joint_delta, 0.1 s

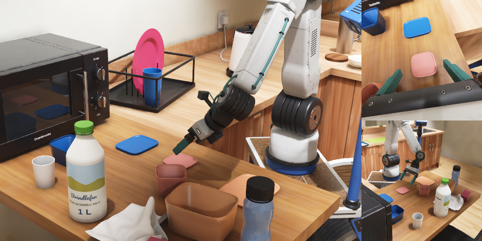R joints -45 2 136 -53 56 -54, 606 131 76, 47 -46 -75, -70 -71 0, 106. Camera 787 1521 732, -10 -92 -38, -99 10 2

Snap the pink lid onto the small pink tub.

R503503502495495503500
